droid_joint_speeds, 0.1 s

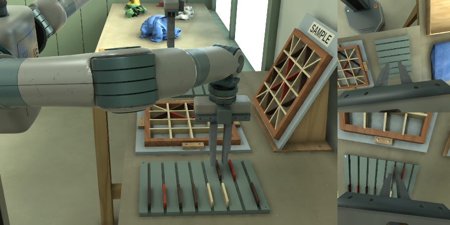R joints 108 38 -111 99 -78 79 -33, 623 -221 33, 0 -1 -100, 100 0 0, 18. L joints 121 61 -105 110 -72 96 -132, 530 371 156, 0 0 -100, 0 100 0, 30. Torso joints 600. Camera 455 -1127 602, 4 90 -43, 100 -4 0

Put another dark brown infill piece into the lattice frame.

[-0.08, -0.02, -0.01, -0.02, -0.06, -0.05, 0.01, 0.86, 0.00, 0.00, 0.00, 0.00, 0.00, 0.00, 0.00, 0.76, 0.000]
